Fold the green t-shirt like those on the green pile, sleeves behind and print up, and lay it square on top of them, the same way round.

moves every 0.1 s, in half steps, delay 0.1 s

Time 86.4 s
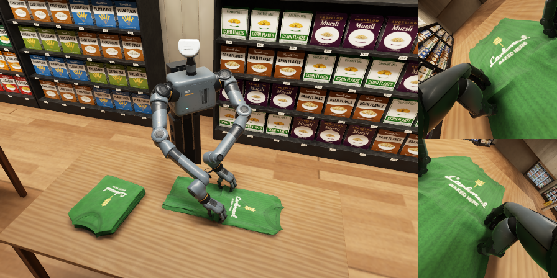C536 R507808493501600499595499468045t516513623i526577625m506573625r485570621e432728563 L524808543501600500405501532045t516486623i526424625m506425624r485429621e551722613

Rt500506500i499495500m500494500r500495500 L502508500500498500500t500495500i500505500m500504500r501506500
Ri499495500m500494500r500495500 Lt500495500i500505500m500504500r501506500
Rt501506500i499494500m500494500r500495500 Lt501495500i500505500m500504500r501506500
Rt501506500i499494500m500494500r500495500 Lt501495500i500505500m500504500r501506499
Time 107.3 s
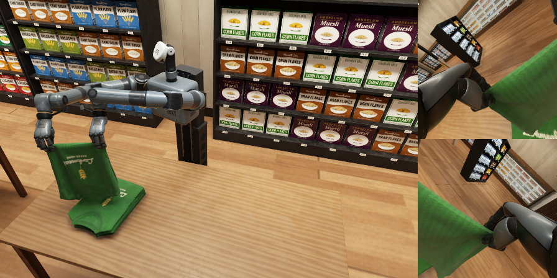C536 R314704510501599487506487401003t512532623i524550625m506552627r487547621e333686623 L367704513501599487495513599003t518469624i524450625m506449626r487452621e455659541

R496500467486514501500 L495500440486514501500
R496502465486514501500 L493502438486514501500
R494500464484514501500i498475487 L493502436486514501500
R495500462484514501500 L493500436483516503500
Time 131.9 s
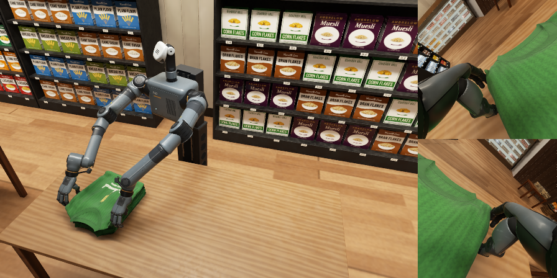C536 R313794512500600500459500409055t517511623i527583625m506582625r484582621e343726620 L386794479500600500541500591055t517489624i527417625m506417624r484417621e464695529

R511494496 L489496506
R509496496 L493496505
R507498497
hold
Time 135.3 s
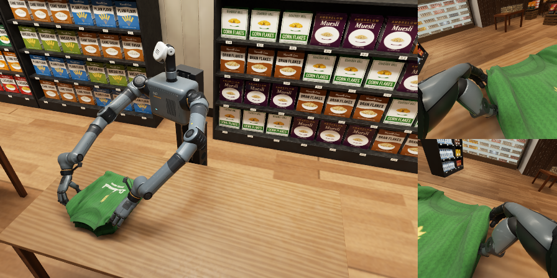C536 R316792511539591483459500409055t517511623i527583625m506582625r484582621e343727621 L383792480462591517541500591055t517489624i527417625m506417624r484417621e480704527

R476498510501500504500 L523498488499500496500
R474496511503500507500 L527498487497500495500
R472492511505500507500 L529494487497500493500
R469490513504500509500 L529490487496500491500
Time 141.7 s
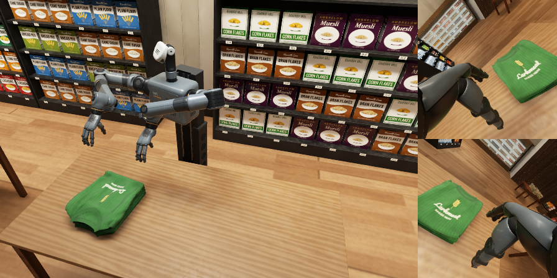C536 R341736574501600500459501409096t517487622i529605624m506607625r482607621e325692684 L414736541500600500541500591096t517513622i529395624m506393625r482393621e504656539

hold
hold
hold
hold
hold
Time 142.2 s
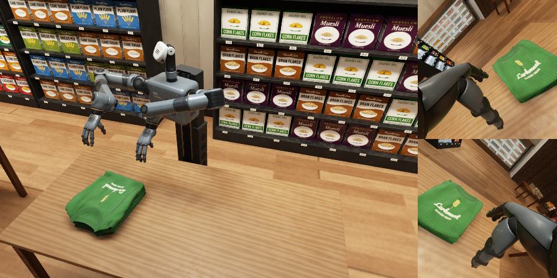C536 R341736574501600500459501409096t517487622i529605624m506607625r482607621e325692684 L414736541500600500541500591096t517513622i529395624m506393625r482393621e504656539

hold
hold
hold
hold
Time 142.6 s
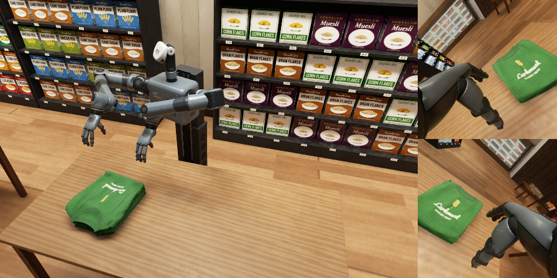C536 R341736574501600500459501409096t517487622i529605624m506607625r482607621e325692684 L414736541500600500541500591096t517513622i529395624m506393625r482393621e504656539

hold
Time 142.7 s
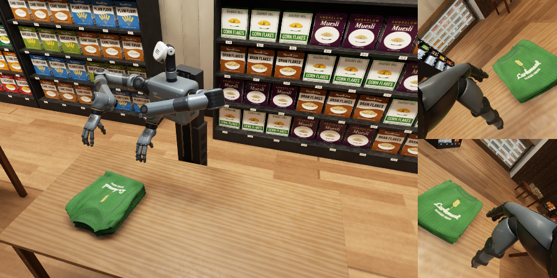C536 R341736574501600500459501409096t517487622i529605624m506607625r482607621e325692684 L414736541500600500541500591096t517513622i529395624m506393625r482393621e504656539

hold
hold
hold
hold
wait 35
done
